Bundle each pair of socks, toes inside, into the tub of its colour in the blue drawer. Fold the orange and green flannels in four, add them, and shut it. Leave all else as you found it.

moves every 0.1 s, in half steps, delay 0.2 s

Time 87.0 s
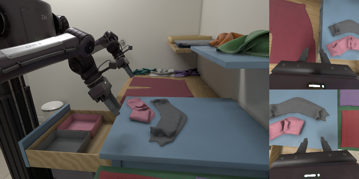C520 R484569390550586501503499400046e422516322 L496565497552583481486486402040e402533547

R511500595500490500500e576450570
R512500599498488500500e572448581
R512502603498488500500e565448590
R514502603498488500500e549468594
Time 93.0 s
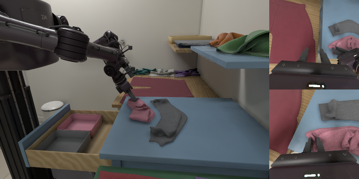C520 R499589460550586510531493405017e452507381 L496565497552583481486486402040e402533547

hold
R496510499500500502497
hold
hold
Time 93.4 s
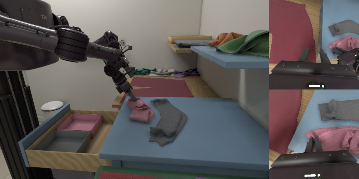C520 R499589460550586510531493405009e452507381 L496565497552583481486486402040e402533547

R497502496503502504500
R497494494505504503497
R499480490508508503500
R500464484512510502500
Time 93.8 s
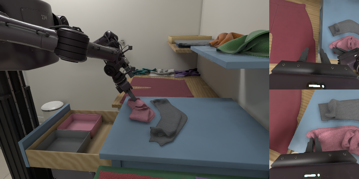C520 R499589460549586511530495405006e452507381 L496565497552583481486486402040e402533547

R499458478514512502500
R500460472516516502500
R504464469518516502504
R504470467518516502500e495494450
